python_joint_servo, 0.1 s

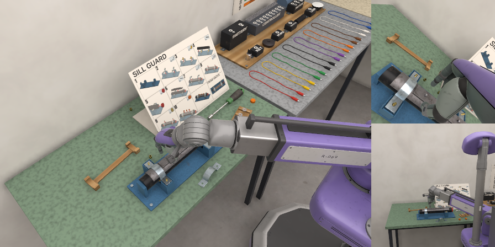R joints -42 100 84 -26 -72 44, 578 387 132, 1 0 -100, 100 -1 1, 20, tips 15 20 122, 15 73 123, 6 36 87, -9 31 79, -18 32 70. Torso joints 585. Base. Camera 149 755 929, 45 -48 -75, -75 -66 -2
arm.servo_j([-0.731, 1.746, 0.084, -0.445, -1.261, 0.775])
arm.gripper.move(0.020)
arm.move_thumb(0.015, 0.020, 0.122)
arm.move_index(0.015, 0.073, 0.123)
arm.move_middle(0.006, 0.036, 0.087)
arm.move_ring(-0.009, 0.031, 0.079)
arm.move_little(-0.018, 0.032, 0.070)
torso.move(0.585)
base.move(0.000, 0.000, 0.000)

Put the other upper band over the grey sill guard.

arm.servo_j([-0.731, 1.749, 0.082, -0.445, -1.261, 0.775])
arm.gripper.move(0.013)
arm.move_thumb(0.015, 0.023, 0.122)
arm.move_index(0.015, 0.069, 0.123)
arm.move_ring(-0.009, 0.031, 0.077)
arm.move_little(-0.017, 0.032, 0.070)
base.move(-0.020, -0.012, 0.000)
